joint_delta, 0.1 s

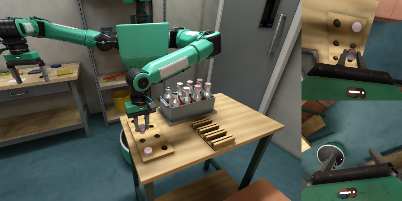R joints 5 105 -1 110 105 -89 19, 440 -536 257, 0 0 -100, 0 -100 0, 110. L joints 92 5 -103 72 -85 78 -100, 642 -59 86, 1 0 -100, 25 -97 0, 32. Torso joints 585. Base. Camera 1114 -59 466, -88 8 -48, 11 99 -4

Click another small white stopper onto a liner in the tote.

L539538514573519524531469 B500500500
